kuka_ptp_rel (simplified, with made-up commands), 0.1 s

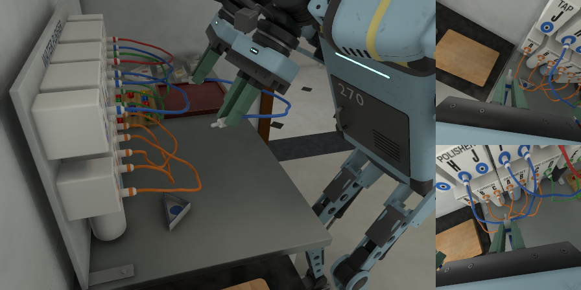R joints 144 17 -93 95 -96 93 -87, 550 -48 1150, 53 -12 -84, -28 -96 -4, 13. L joints 148 31 -99 102 -94 83 -101, 564 127 1150, 55 3 -84, 12 -99 4, 13. Torso joints 411. Base. Camera 772 548 1409, -34 -76 -56, -92 40 1

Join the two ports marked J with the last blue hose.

R: PTP_REL {A1 -1.00, A2 -0.85, A3 -0.02, A4 -4.45, A5 -0.71, A6 -1.77, A7 -4.77}
R: GRIP(0.1)
L: PTP_REL {A1 -1.71, A2 -2.31, A3 0.51, A4 -5.34, A5 -0.16, A6 -1.99, A7 -5.79}
L: GRIP(0.1)
